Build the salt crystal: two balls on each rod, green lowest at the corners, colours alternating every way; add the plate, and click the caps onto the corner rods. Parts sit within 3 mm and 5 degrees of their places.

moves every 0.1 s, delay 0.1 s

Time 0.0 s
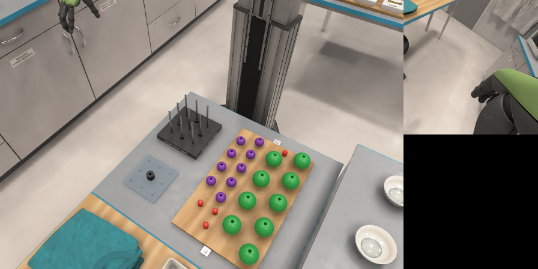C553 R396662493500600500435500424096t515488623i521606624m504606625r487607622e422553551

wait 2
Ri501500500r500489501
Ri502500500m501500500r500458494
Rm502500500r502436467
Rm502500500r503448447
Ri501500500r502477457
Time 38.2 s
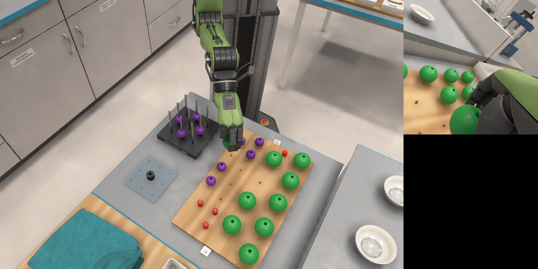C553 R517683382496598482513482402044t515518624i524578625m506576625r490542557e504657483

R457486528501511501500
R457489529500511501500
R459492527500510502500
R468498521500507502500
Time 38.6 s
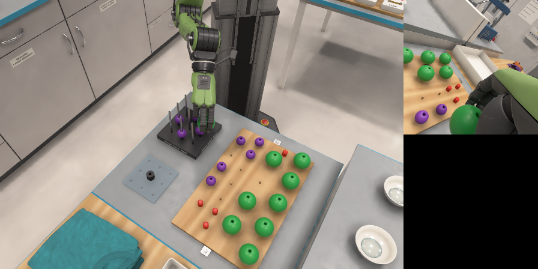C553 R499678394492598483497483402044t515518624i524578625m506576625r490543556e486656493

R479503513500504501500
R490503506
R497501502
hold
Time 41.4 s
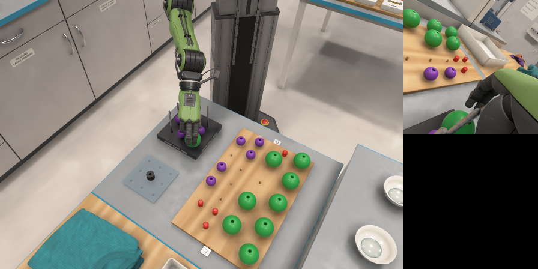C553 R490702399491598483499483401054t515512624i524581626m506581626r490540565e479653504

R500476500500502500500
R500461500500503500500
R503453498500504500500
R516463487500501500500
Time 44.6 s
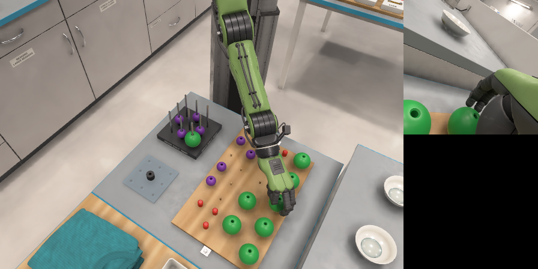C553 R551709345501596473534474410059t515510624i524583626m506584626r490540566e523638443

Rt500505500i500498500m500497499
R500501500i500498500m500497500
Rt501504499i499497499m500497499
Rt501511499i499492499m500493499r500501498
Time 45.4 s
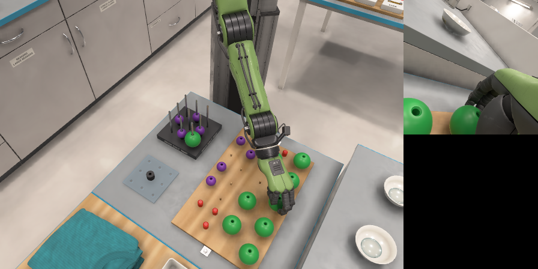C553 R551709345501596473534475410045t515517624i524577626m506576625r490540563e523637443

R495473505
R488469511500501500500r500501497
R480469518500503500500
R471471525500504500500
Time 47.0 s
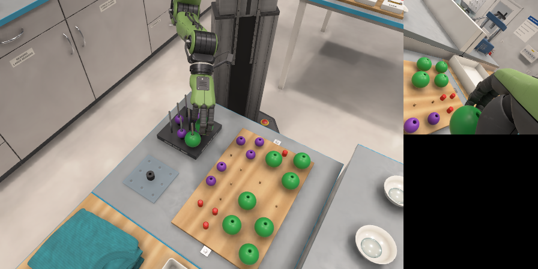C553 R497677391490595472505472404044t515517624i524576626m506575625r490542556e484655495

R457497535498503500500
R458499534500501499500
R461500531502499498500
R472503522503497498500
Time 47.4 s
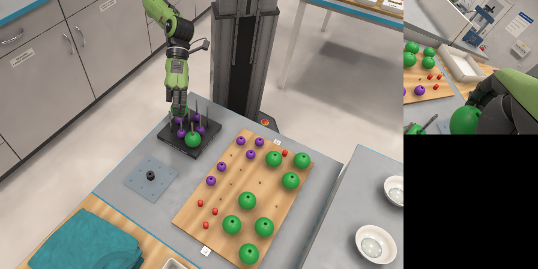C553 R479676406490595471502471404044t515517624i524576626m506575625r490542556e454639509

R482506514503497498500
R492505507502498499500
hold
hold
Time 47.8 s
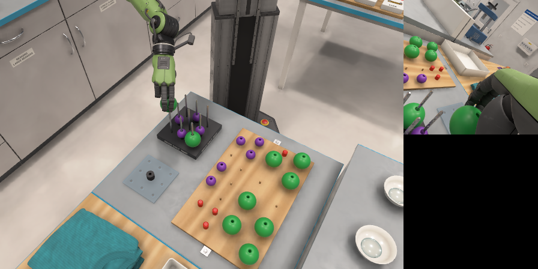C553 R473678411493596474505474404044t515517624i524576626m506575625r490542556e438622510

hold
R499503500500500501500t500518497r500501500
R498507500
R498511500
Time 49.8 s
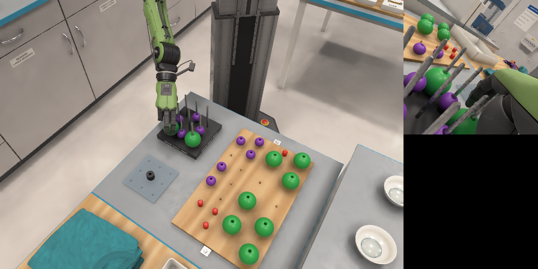C553 R472704411492596474505474403055t515511625i524582626m507581626r490542558e457640515

Rr500498506
Rr500499504
hold
R500498500
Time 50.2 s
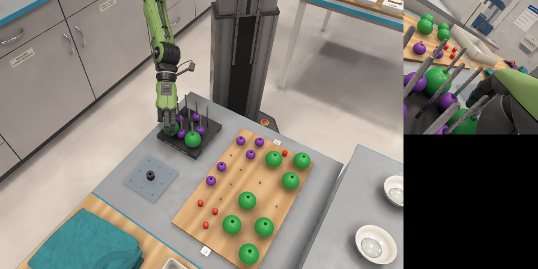C553 R472704411492596474505474403054t515512625i523582626m507581626r490540565e457640515

R500490500r500500501
R500479500
R500464500
R502454499
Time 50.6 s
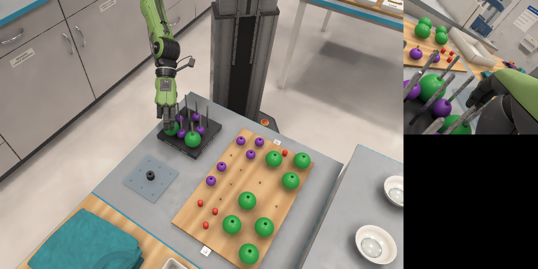C553 R472698411492596474505474403054t515512625i523582626m507581626r490540566e454638515

R508454493499501500500
R514463485498504500500t500497500i500502500m500503500
R523478474498510498500
R531492464501514494500t500498500
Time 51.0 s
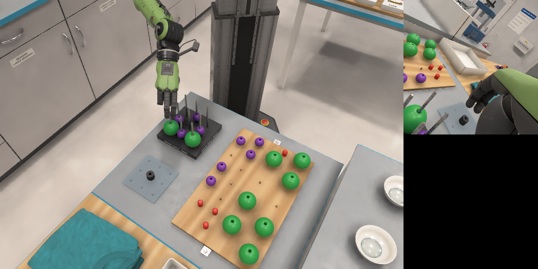C553 R475682408491596473502473404055t515512625i523582626m507582626r490540566e446631511

R535500459504514491500
R534502459506513488500
R531504461506512487500
R528505464506511486500
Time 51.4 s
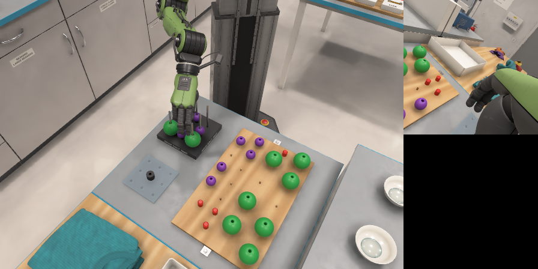C553 R491680390501598480477480405059t515510625i523584626m507584626r490540566e473651496

R527505466505510486500
R527506467505510485500
R527507467505511485500
R527508466505511485500
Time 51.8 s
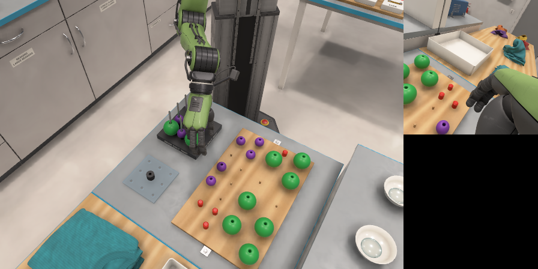C553 R503683376519597486460495409059t515510625i523584626m507584626r490540566e489655479

R526510466505511486500
R527512466505511486500
R529515464505511486500
R530518463505510487500
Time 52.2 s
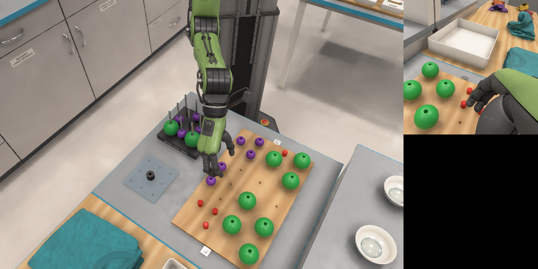C553 R514687363535593489447510416059t515510625i523584626m507584626r490540566e500651463

R529522465504509489500
R524524470503507491500
R515523481501504495500
R506519490
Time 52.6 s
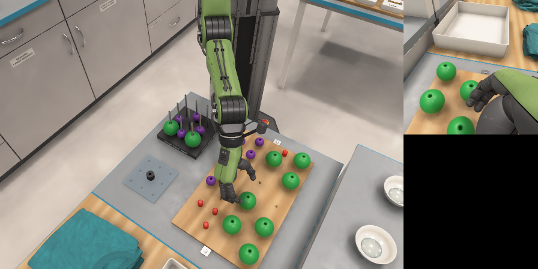C553 R528697347550586490440526425059t515510625i523584626m507584626r490540566e509642446

R501511497499500500500
hold
hold
hold
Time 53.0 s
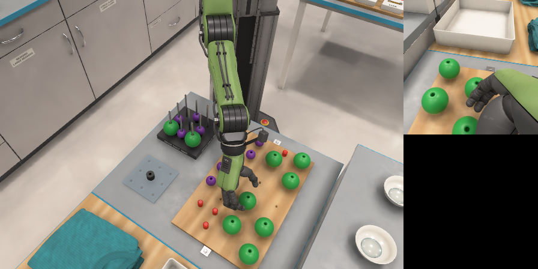C553 R529701346551586489440526425059t515510625i523584626m507584626r490540566e511639443

R500511501
R501520502500499500500
R501521502
R500516500t500504500i500497500m500495500
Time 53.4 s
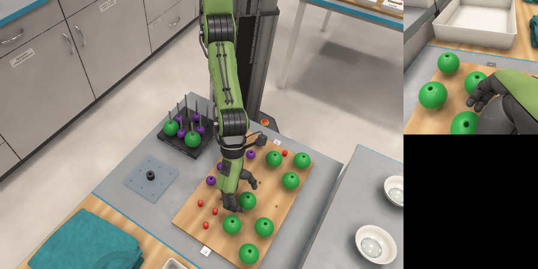C553 R529706346550586489440526424059t515510625i523584626m507584626r490540566e511639442

R499510500t500511500i500489500m500488500
hold
R499501500t500504500i500495500m500494500
Rt500503499m500498499
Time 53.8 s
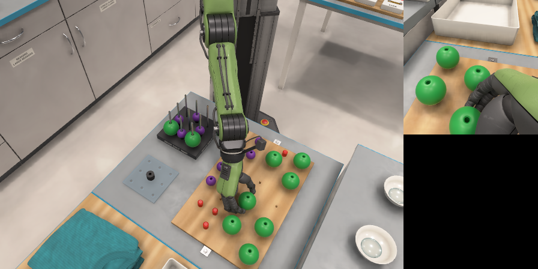C553 R529710346550586489440526424046t515515625i524576626m507576626r490540566e511637440

Rt501511498i500496499m500495498r500501498
R500499500t501518497i499493498m499493497r500500497
R500494500t501519497i499492498m499491497
R500487501500500500500t501519497i499491499m499490498r500500497
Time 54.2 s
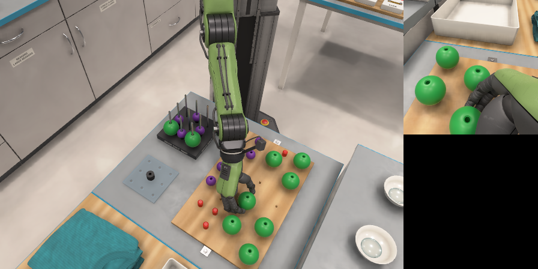C553 R529710346550586490440526424045t515516624i524576625m506576625r490540564e511637440

R497478505500501500500m500491498r500500497
R494470511500502500500
R489468521500503500500r500501497
R486470530500505500500
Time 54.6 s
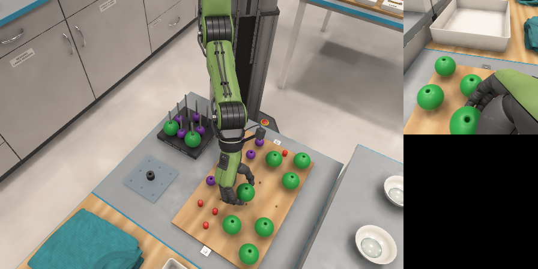C553 R527699349550586488439526425045t515516624i524576626m506575625r490540561e510642446

R482474537500507499500
R479476541500508499500r500501497
R477478545501509499500
R477481546501510499500
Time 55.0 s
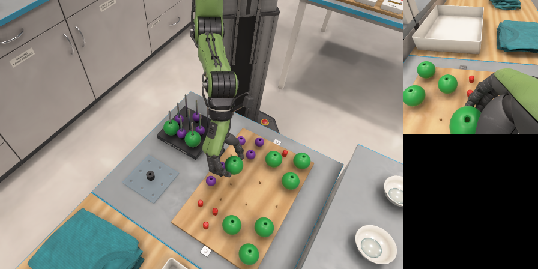C553 R518688365549585483431526432045t515516624i524576626m506575625r490542557e503651462

R477483547501510499500
R476485547501511500500
R475487547501511500500
R475488548501512500500
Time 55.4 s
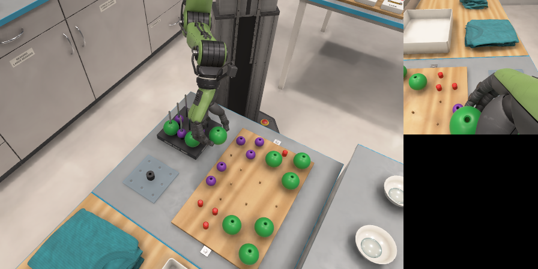C553 R508681385547585476422527444045t515516624i524576626m506575625r490542556e494655479

R476489548501512500500
R475491548501512500500
R475493548500511501500
R474495549500511501500
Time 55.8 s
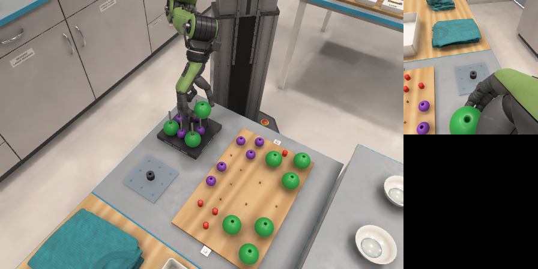C553 R497676406541585468413527459045t515516624i524576626m506575625r490542556e481654497

R474498549500510501500
R476502546500508501500
R482507535
R489511521
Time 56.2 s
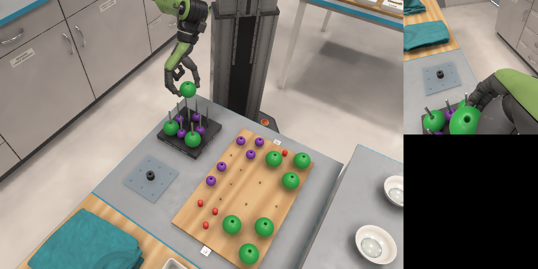C553 R486676425536586463408526470045t515516624i524576626m506575625r490542556e462643515

R495508509
R499504503501500500500
hold
hold
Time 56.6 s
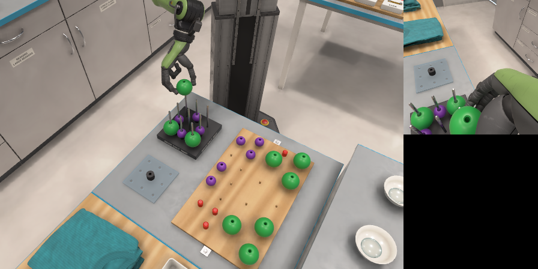C553 R484678429536586463408526470045t515516624i524576626m506575625r490542556e456637521

R500502500500499500500
R500505500500497500500
R501508500500496500500
R500511500500496500500
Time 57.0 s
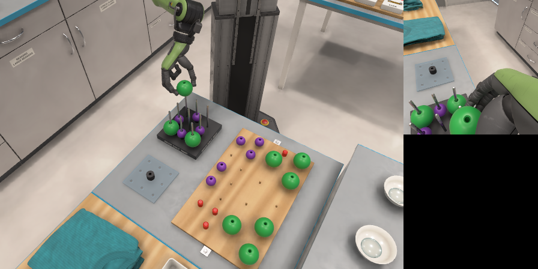C553 R484680429537586464409526468045t515516624i524576626m506575625r490542556e456637521

R500519500500495500500
R499526500500493500500
R499530499500493500500
R500530499500493500500
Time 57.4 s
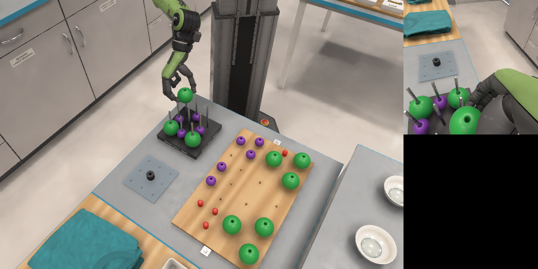C553 R484689429540586468412526460045t515516624i524575626m506575625r490542556e458637523

R500527499500494500500
R499522500500496500500t501514498i499493499m500493498r500501500
R499512500500498500500t500505500i500498500m500498500
Rt500499500i500501500m500501500r500499500
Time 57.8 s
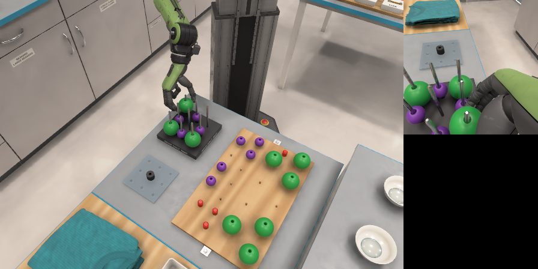C553 R484700429542586471415526454045t515516624i523575626m506575625r490543556e462640525

Rt500498500i500502500m500502500r500499500
Rt500497500i500503500m500503500
Rt500496500i500504500m500504500
hold
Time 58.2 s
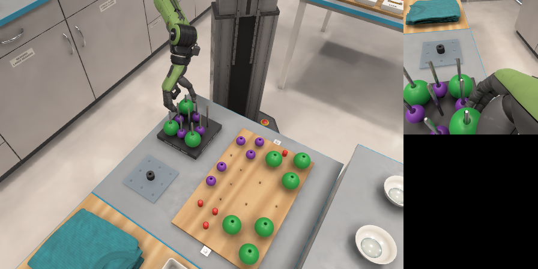C553 R484700429542586471415526453051t514513625i524578626m506578626r490542556e462640525

Rt500499500i500504500m500503500r500500502
Rt500501500i500502500m500501500r500499505
Ri500501500r500498506
Rr500499506
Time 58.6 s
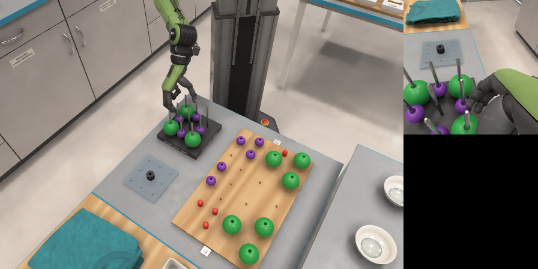C553 R484700429542586471415526453056t514511625i524582626m506581626r490541559e462640525

Ri500499500r500500505
hold
R500499500t501501500
R500494500500501500500r500500501
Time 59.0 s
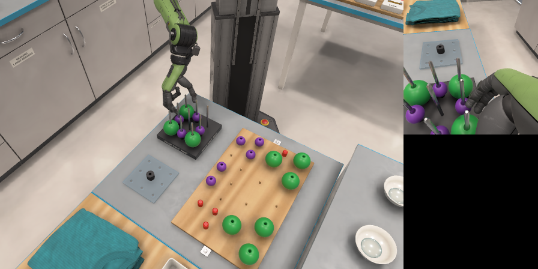C553 R484700429542586471415526453055t514512625i524581626m506581626r490540565e462640525

R501486500500503500500
R501473500500505500500
R501463501500508500500
R501459501500510500500
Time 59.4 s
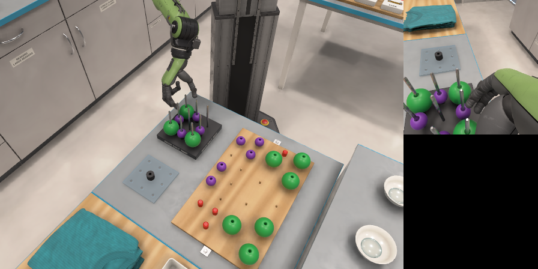C553 R484691429540586468413526458054t515512625i524581626m506581626r490540566e460638524

R501460501500510500500
R501470500500507501500
R501480500500504501500
R501491500500502500500
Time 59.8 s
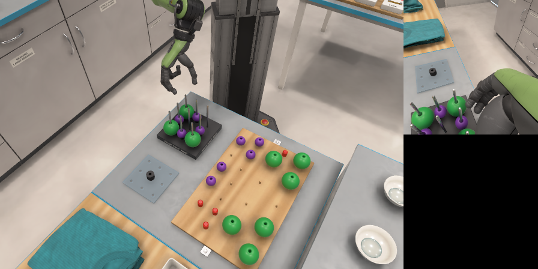C553 R484677429535586463408525469054t515512625i524581626m506581626r490540566e456637520

hold
R500500500
R500500500500500500500
B500500499
B500500489
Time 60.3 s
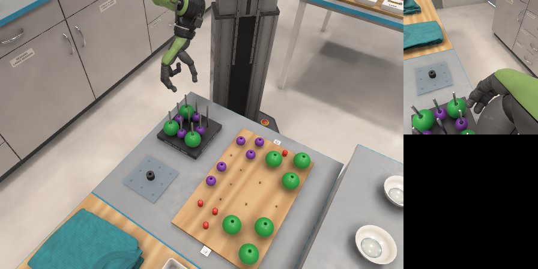C553 R484675429535586463408525470054t515512625i524581626m506581626r490540566e455637520

B500500472
B500500454
R499500501 B500500445
B500500447
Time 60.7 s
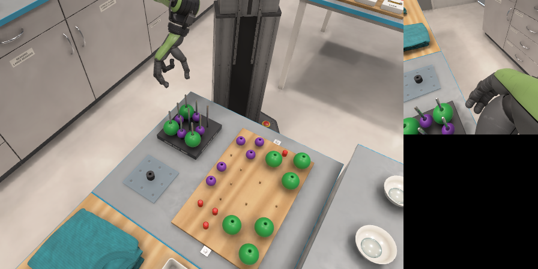C553 R478675434532586460406525477054t515512625i524581626m506581626r490540566e456637526

B500500459
B500500478
B494500494
B480500501
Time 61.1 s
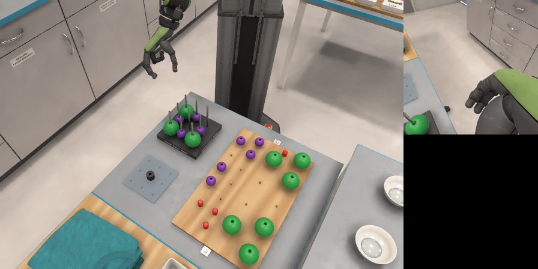C553 R468675443527586457404525489054t515512625i524581626m506581626r490540566e457637537

R501499501 B464500501
B455500500
B455500500
B465500500
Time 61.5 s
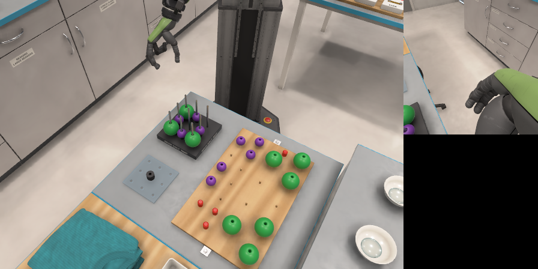C553 R469675458527586457404525489054t515512625i524581626m506581626r490540566e458637550

B481500500
B495500505
B501500519
B501500536
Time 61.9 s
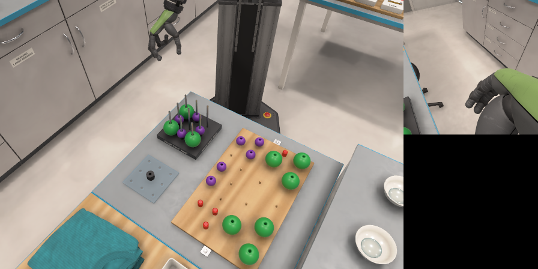C553 R470675464528586457404525488054t515512625i524581626m506581626r490540566e459637559

B500500552
R501499501 B500500562
B500500569
B500500571
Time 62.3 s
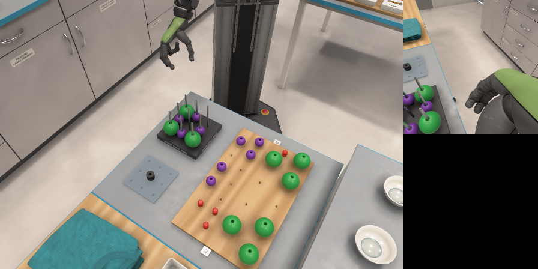C553 R484675453534586462407525473054t515512625i524581626m506581626r490540566e457637547

B500500568
B500500560
B500500549
B500500534
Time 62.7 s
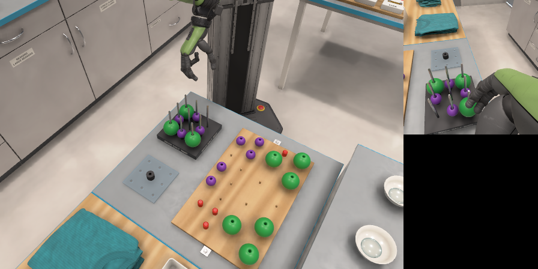C553 R500675443540586468413525457054t515512625i524581626m506581626r490540566e458637528

B500500517
hold
R499500501
hold
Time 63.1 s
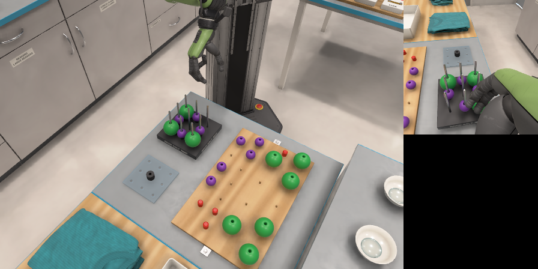C553 R506675440542586471416525452054t515512625i524581626m506581626r490540566e459637523

hold
hold
R503502495500497502500t500498500i500502500m500502500
R506504490500493503500
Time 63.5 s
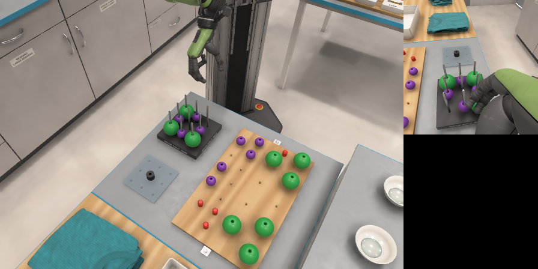C553 R506675440542586471416525451054t515512625i524581626m506581626r490540566e459637523

R510506483500489505500
R513507478500485507500
R516506476500483508500t500499500
R518506476500483508500
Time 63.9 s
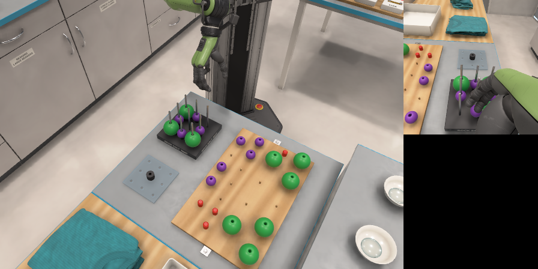C553 R510678433539590479425518437058t515511625i524583626m506583626r490540566e466643519

R519505476500483507500
R519504476500483507500
R519503476499483507500
R520503476499482507500
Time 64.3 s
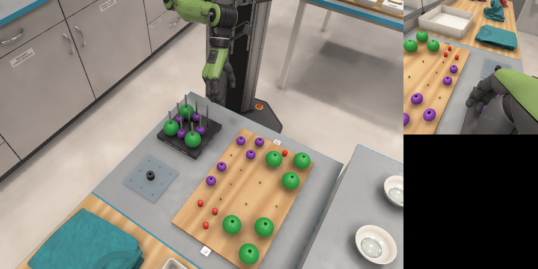C553 R517680424534593488439512422058t515510625i524583626m506583626r490540566e478650512

R522502477499482507500
R523500477498482507500
R523499478498482507500
R523499478498483507500
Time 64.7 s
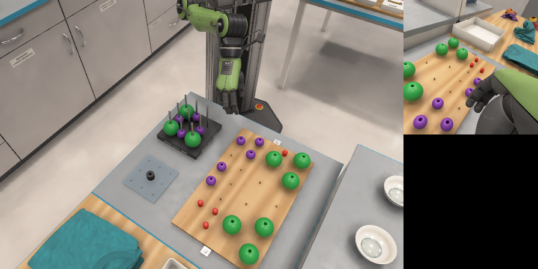C553 R527681413525597495464504407058t515510625i524583626m506583626r490540566e490654504

R524499478497483506500
R525498479497483506500
R525498479496483507500
R526497479496483507500
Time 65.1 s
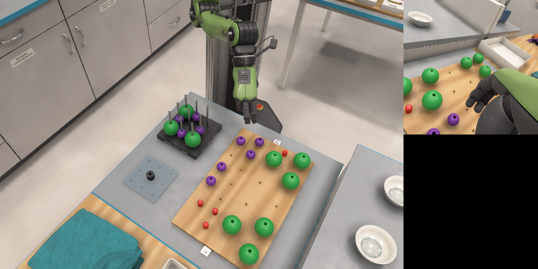C553 R537681404517599496488498401058t515510625i524583626m506583626r490540566e501656496

R527497480496483507500
R527497480495483507500
R527497480495483507500
R528498481495484507500
